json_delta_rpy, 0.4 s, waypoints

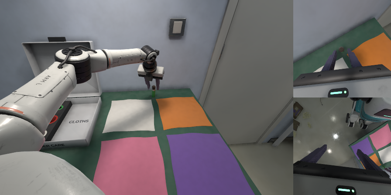R 345 -274 473, 0 0 -100, 0 100 0, 128. L 696 436 87, 42 16 -89, 35 -94 0, 46. Base. Head 38 36. Camera 139 54 496, 64 50 -59, 61 -79 0

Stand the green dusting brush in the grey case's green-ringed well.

{"right": {"position": {"x": 0.0, "y": -0.2, "z": -0.2}}, "left": {"position": {"x": 6.4, "y": 2.7, "z": -34.9}, "rotation": {"roll": 0.0, "pitch": -0.2, "yaw": -0.2}}, "head": {"pan": -0.2, "tilt": -0.1}}
